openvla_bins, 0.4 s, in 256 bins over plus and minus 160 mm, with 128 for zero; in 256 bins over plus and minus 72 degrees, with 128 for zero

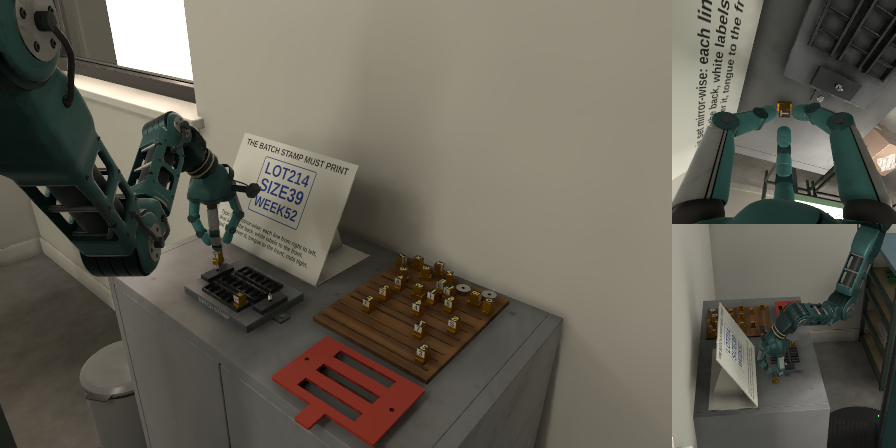R -239 32 1024, 0 90 44, -76 28 -58, 23, tips 0 -19 153, 18 10 153, -17 10 153. Base. Camera 1426, 0 -90 -43

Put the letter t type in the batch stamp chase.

128 132 130 128 128 128 40 128 128 128 128 128 128 128 128 128 128 128 128
